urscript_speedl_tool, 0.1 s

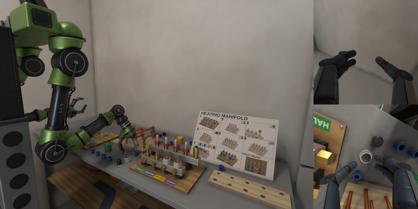R -166 423 884, -5 100 1, -99 -5 13, 39, tips 0 -29 145, 12 28 146, -12 28 146. L -563 196 1235, 50 -47 73, 26 88 39, 44, tips 0 31 145, 12 -30 147, -12 -30 147. Base. Camera 481, 0 17 99, 100 0 0

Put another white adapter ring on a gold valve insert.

speedl(in_tool([0.003, -0.002, 0.064, 0.00, 0.00, 0.00]), a=5) # right
rq_move(191) # right
set_thumb([0.000, 0.010, 0.000]) # right
set_index([0.000, 0.000, 0.000]) # right
set_middle([0.000, -0.010, 0.000]) # right
speedl(in_tool([0.000, 0.000, 0.000, 0.00, 0.00, 0.00]), a=5) # left
rq_move(165) # left
set_thumb([0.000, 0.000, 0.000]) # left
set_index([0.000, 0.000, 0.000]) # left
set_middle([0.000, 0.000, 0.000]) # left
set_base([0.000, 0.000, 0.00])
